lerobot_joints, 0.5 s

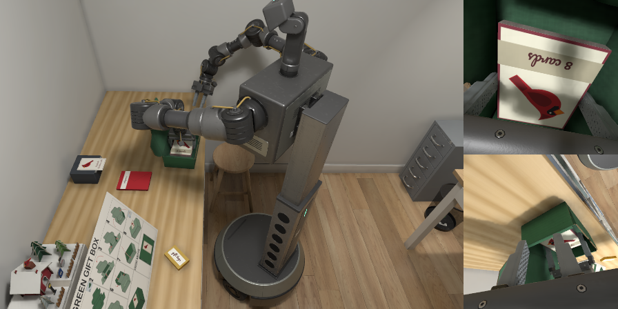R joints 91 22 -127 75 -25 32 57, 591 -106 951, -10 57 -82, -99 -17 0, 35. L joints 77 19 -112 92 -52 -16 104, 508 102 853, 12 -17 -98, 82 57 0, 107. Torso joints 845. Base. Camera -368 899 1976, 41 -58 -71, -78 -62 5
{"right_j1.pos": 90.7, "right_j2.pos": 21.7, "right_j3.pos": -126.7, "right_j4.pos": 75.0, "right_j5.pos": -25.4, "right_j6.pos": 31.7, "right_j7.pos": 57.0, "right_grip.pos": 31, "left_j1.pos": 77.2, "left_j2.pos": 18.6, "left_j3.pos": -112.3, "left_j4.pos": 91.9, "left_j5.pos": -52.2, "left_j6.pos": -16.3, "left_j7.pos": 104.2, "left_grip.pos": 97, "t1.pos": 845.3, "forward.pos": 0.0, "left.pos": 0.0, "turn_left.pos": 0.0}

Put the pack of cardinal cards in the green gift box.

{"right_j1.pos": 90.6, "right_j2.pos": 21.7, "right_j3.pos": -126.7, "right_j4.pos": 74.9, "right_j5.pos": -25.4, "right_j6.pos": 31.8, "right_j7.pos": 56.9, "right_grip.pos": 31, "left_j1.pos": 74.2, "left_j2.pos": 17.4, "left_j3.pos": -114.5, "left_j4.pos": 87.5, "left_j5.pos": -48.1, "left_j6.pos": -16.6, "left_j7.pos": 101.1, "left_grip.pos": 95, "t1.pos": 845.7, "forward.pos": 0.0, "left.pos": 0.0, "turn_left.pos": 0.0}
